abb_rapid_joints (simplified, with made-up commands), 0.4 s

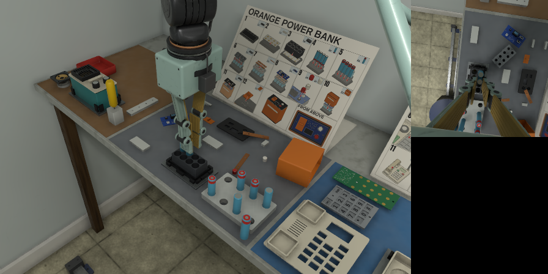R joints 26 42 102 0 36 -26, 734 -346 86, 0 0 -100, 0 -100 0, 17. Torso joints 150. Camera 261 115 643, 52 -57 -64, -73 -69 1
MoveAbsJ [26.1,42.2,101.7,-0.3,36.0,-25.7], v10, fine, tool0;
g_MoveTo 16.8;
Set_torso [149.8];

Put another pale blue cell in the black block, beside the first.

MoveAbsJ [26.1,42.1,101.8,-0.3,35.8,-25.7], v10, fine, tool0;
g_MoveTo 32.0;
